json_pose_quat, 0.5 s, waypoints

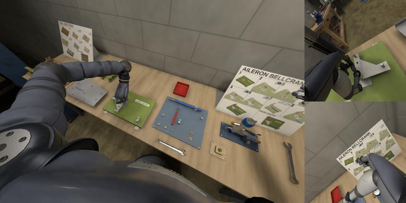R 462 -384 358, 58 69 -43, 63 -72 -29, 96, tips 15 -12 123, 21 106 124, 4 106 125, -13 107 122, -28 104 102. L 437 323 52, 0 0 -100, 100 1 0, 8, tips 19 -30 107, 19 -61 108, 6 -45 62, -10 -41 56, -22 -42 51. Base. Head 17 56. Camera 119 20 613, 54 16 -83, 29 -96 0
{"right": {"position": [0.462, -0.384, 0.358], "rotation": [0.301, -0.815, -0.225, -0.440], "gripper": 0.096, "thumb": [0.015, -0.012, 0.123], "index": [0.021, 0.106, 0.124], "middle": [0.004, 0.106, 0.125], "ring": [-0.013, 0.107, 0.122], "little": [-0.028, 0.104, 0.102]}, "left": {"position": [0.437, 0.323, 0.052], "rotation": [0.002, 0.705, 0.709, 0.000], "gripper": 0.008, "thumb": [0.019, -0.030, 0.107], "index": [0.019, -0.061, 0.108], "middle": [0.006, -0.045, 0.062], "ring": [-0.010, -0.041, 0.056], "little": [-0.022, -0.042, 0.051]}, "base": [0.000, 0.000, 0.000], "head": [0.293, 0.972]}

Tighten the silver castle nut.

{"right": {"rotation": [0.303, -0.814, -0.230, -0.438]}, "left": {"position": [0.438, 0.323, 0.052], "rotation": [0.001, 0.612, 0.791, 0.001], "gripper": 0.009, "thumb": [0.019, -0.029, 0.107], "index": [0.017, -0.064, 0.108], "middle": [0.006, -0.044, 0.072], "ring": [-0.010, -0.041, 0.064], "little": [-0.021, -0.039, 0.055]}}
